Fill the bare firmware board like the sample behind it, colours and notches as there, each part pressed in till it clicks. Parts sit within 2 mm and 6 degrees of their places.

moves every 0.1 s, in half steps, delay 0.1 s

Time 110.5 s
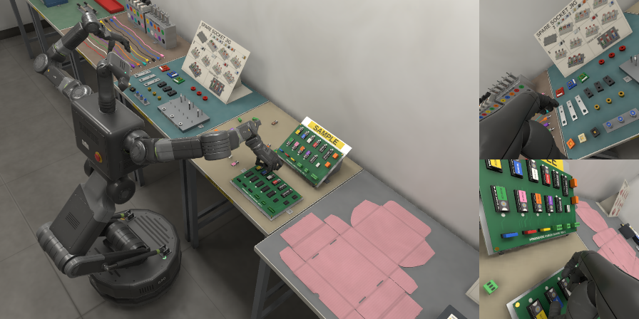C545 R545824568500600500595500468026t516519607i516576608m507544574r490540566l479539560e491740512 L363776710500600500429500429096t515512623i521394624m504394625r487393622l472396602e287775676

R447500600500454500500
R447498600500454500500
R445500601501456502500
R446500598501456502500e509500546
R444500599501454502500e516514541
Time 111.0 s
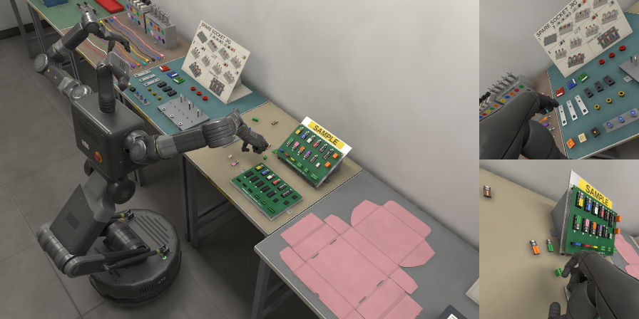C545 R531825594500600500600500508027t516518607i516576608m507544574r490540566l479539560e492737524 L363776710500600500429500429096t515512623i521394624m504394625r487393622l472396602e287775676

R446498598500456500500e520526538
R447498597502456499500e517522546
R449500596503456500500e517526546
R451498592503458500500e511518548
R456500582501462502500e504510553
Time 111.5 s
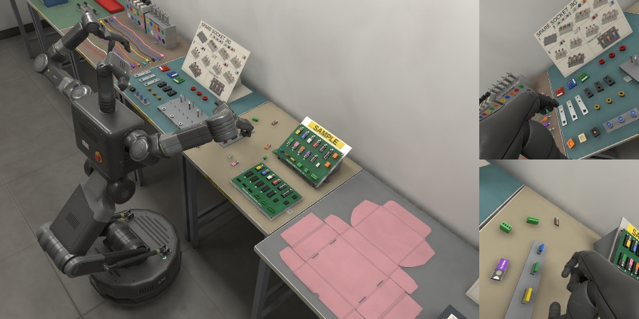C545 R517825619500600499589500546027t516518607i516576608m507544574r490540566l479539560e496741537 L363776711500600500429500429096t515512623i521394624m504394625r487393622l472396602e287775676

R463504569500468500500e499502550
R474510547501478502500e501506536
R485516525503488500500e503512523
R495510509
R498504501
